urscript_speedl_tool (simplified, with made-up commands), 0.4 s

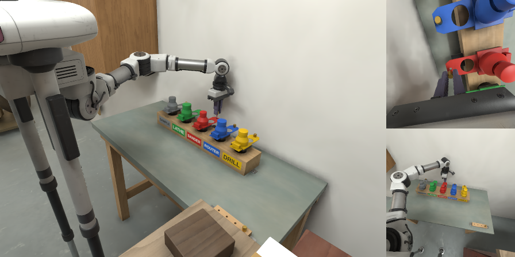R 138 504 1070, 0 100 0, -72 0 -69, 12. Base. Camera 640, 2 49 87, 100 -3 0

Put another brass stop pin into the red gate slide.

speedl(in_tool([0.000, -0.001, 0.009, 0.00, 0.00, 0.00]), a=5)
rq_move(254)
set_base([0.000, 0.000, 0.000])
